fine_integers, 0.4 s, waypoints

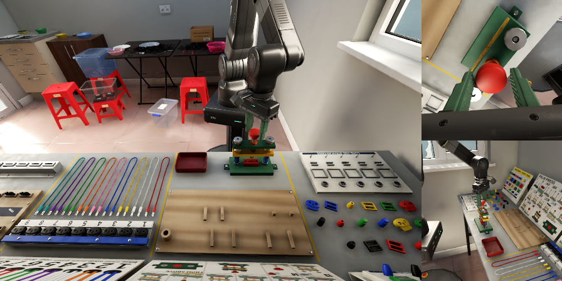R 423 166 935, 0 0 -100, -54 -84 0, 47. Base. Camera 929 207 1318, -71 -28 -64, -33 94 -5
42336,16635,93534,-30163,8779,-12,4683,0,0,0

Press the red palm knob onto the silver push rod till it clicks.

41791,16507,97591,-30443,7814,4,8683,12,-2,1
